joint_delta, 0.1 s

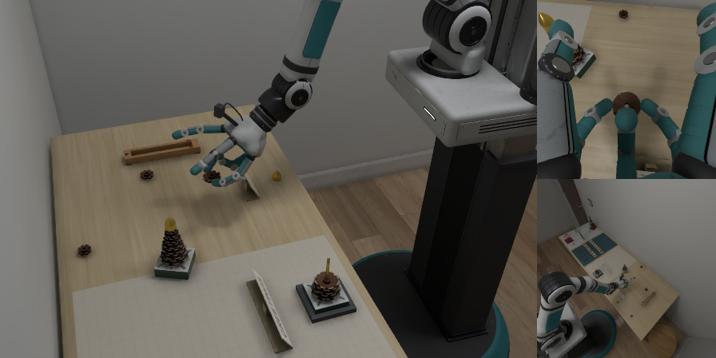R joints -6 33 128 -5 -31 146, 641 72 118, 75 12 -65, -42 -67 -61, 81, tips 0 -96 145, 104 -33 136, 16 22 147, 12 -17 94, -25 -9 146. Torso joints 760. Base. Camera 785 1111 891, -20 -77 -60, -97 25 0

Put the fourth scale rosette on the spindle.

R454489506467502519499t500500500i499500500m498498499r500500500l503502499 B500500500
